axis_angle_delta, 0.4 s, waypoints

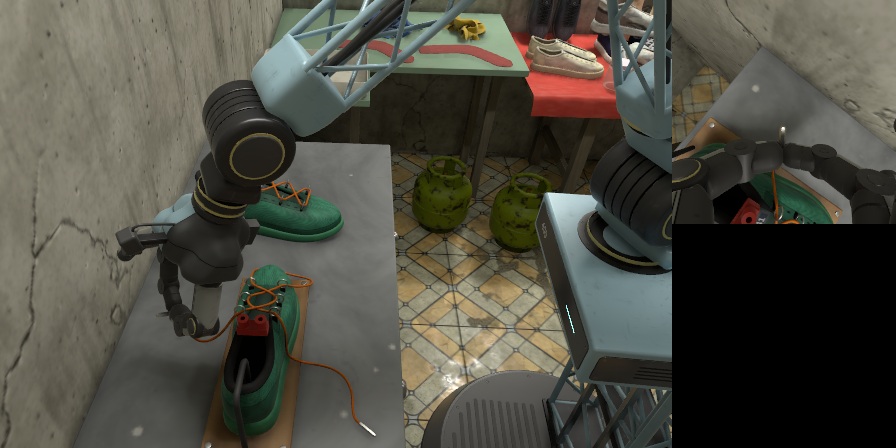R 728 276 166, 41 12 -90, 59 -79 16, 0, tips 0 -12 158, 30 109 169, 0 7 160, -30 108 169. Camera 481 700 701, 7 -75 -65, -99 -10 1

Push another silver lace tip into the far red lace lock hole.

position: -1.8 -0.9 6.1; rotation: 0.01 -0.82 0.57 27.4; thumb: 0.0 1.4 -0.9; index: 0.0 -0.2 0.1; middle: 0.0 -2.2 -1.5; ring: 0.0 -0.1 0.1
